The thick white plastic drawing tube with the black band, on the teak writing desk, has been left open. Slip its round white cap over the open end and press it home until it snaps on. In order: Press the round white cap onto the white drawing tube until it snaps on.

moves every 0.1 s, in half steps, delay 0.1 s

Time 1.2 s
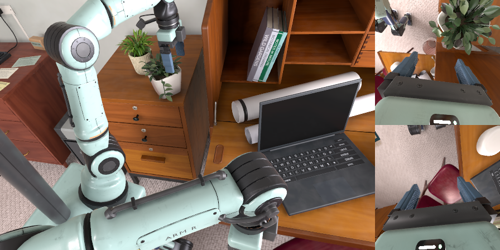C548 R514633289500600500532500595094e443577265 L476615430500600500532500595094e429561372

hold
R501504513500502500500 L500500486
R502512533500506500500 L500500461497498501500
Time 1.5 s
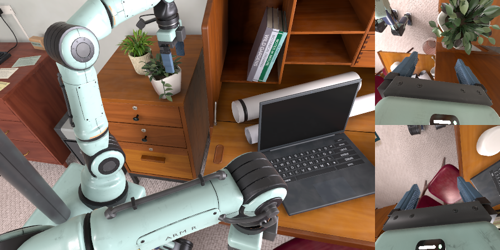C548 R514633289500600500532500595094e443577265 L476615430500600500532500595094e429561372

R500524563500512500500 L502500426494494501500
R501536590500516500500 L503500396493490500500
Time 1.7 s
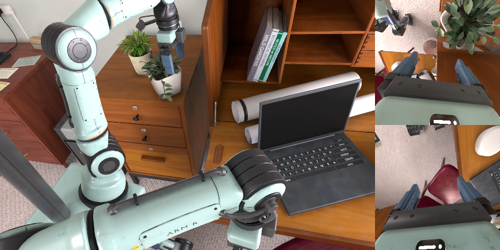C548 R514634291500600500534500594094e443577266 L476615426500600499531501595094e428561371

R502542610500520500500 L515500375493488500500
R503546620500522500500 L531500369494484498500
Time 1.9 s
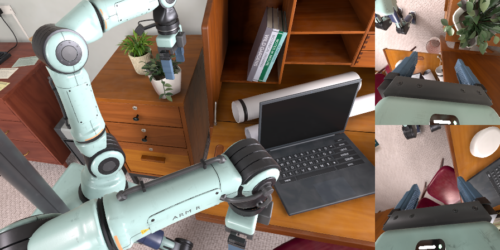C548 R514637299500600500538500592094e444578269 L477615418500600497529502596094e424560368

R502548625500522500500 L562500385496482495500
R501550626500522500500 L591500410501478491500
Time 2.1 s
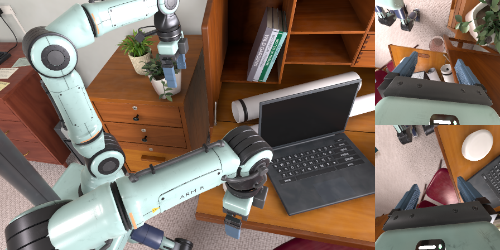C548 R514640306500600500542500591094e447579275 L478615409500600496526503597094e420559364

R502550628500522500500 L617502446506476487500
R502548628501524498500 L633502482512476486500
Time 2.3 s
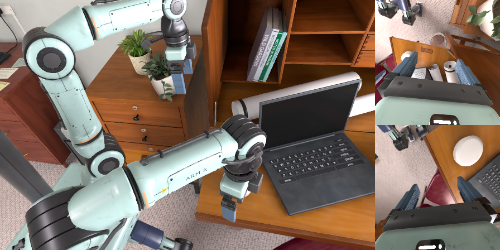C548 R514645319500600500549501587094e449582281 L487615400503600497518502598094e420559363

R502550625501524498500 L640502511513478485500
R503554623501526498500 L642500529516480484500
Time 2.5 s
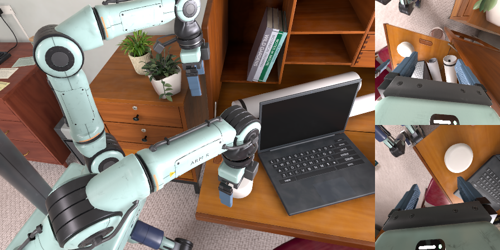C548 R515649330500600500555500583094e451586288 L498615398507600501511498599094e425559365

R503556613500528500500 L642504541516480484500
R501556598500528500500 L639510549518480484500
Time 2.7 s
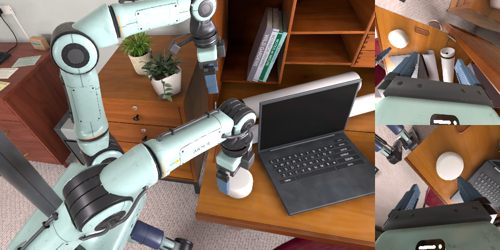C548 R515652337500600500560500580094e453590295 L507615400510599504507495600094e432561368

R502552572500524500500 L634524553517480485500
R500542546500516500500 L628540554517480482500
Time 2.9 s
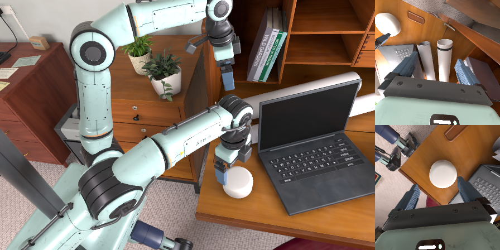C548 R515658348500600499568501574094e454596302 L521616405514598511500489599094e440563372

R500536522500510500500 L619560552516480484500
R500530510 L608578554515482486500
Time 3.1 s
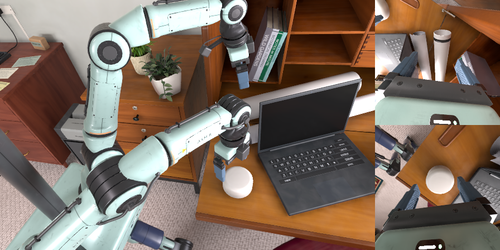C548 R515661351500600499571501570094e455600306 L531620409518597517493484599094e447567377

R501524503 L592594550513484487500
L574608551511486488500
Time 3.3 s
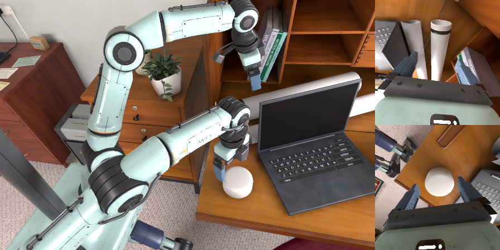C548 R515664352500600499572501569094e455601307 L540626413520596521487481597094e454571381

L558618547510486490500
L543624544507488493500
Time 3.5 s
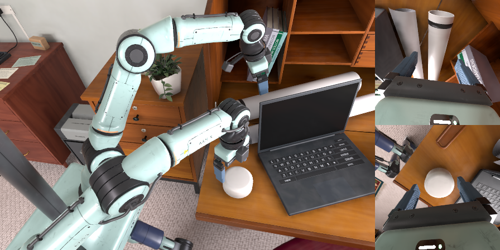C548 R515665352500600499572501569094e456602307 L546635417522594525483479596094e459575383

L531612536506492495500e536540529
L522594527503494495500
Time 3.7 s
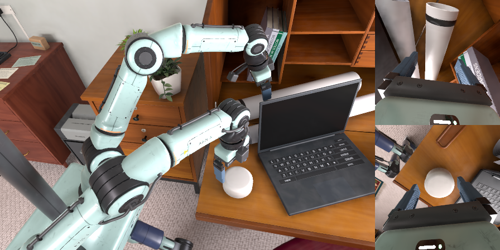C548 R515665352500600499572501569094e456601307 L550645420523593527479477595094e463578385

L514562519
hold
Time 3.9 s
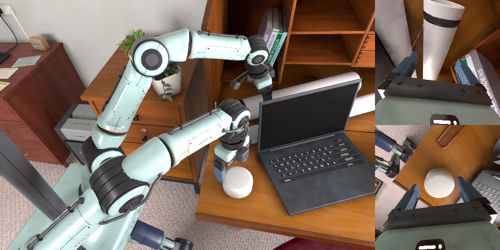C548 R515665352500600499572501569094e456602307 L552652423524593529477477594094e466581388

L502512504
hold
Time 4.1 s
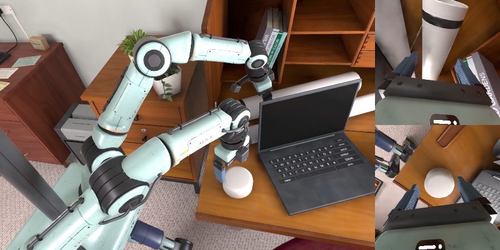C548 R515665352500600499572501570094e456602307 L552655423524593529476477594094e467583389

hold
R499516502 L504520501
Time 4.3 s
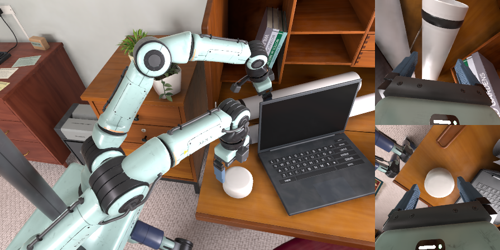C548 R515665352500600499572501570094e456602307 L552655424525593529476477594094e467583389

R499532502 L508540503500502500500
R499542502 L513558506
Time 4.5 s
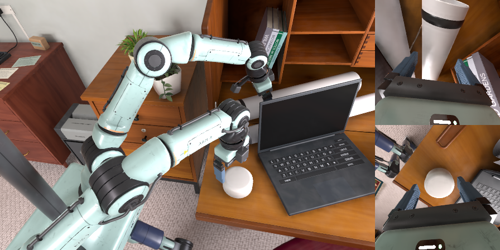C548 R515665352500600499572500570094e456602307 L552656424525593529476477594094e467583389

R502542501 L515564513
R502540501 L518564517
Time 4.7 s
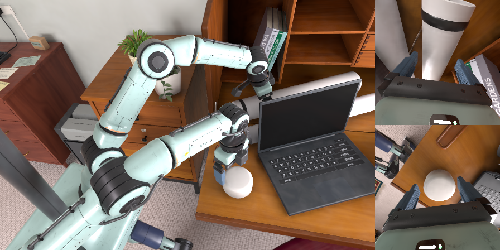C548 R515670352500600499572501570094e456602307 L553661424525593529477477595094e469585390

R500540500 L516564518
R500540500 L515560517
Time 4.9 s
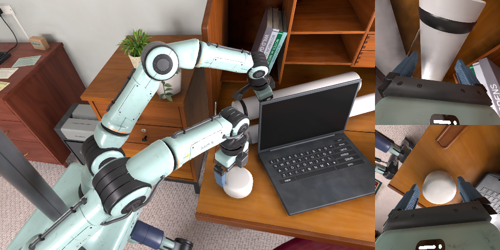C548 R515673352500600499572501570094e456603307 L555667426525593529477477595094e471588391

R500536500 L513552516
R500524500 L509534511
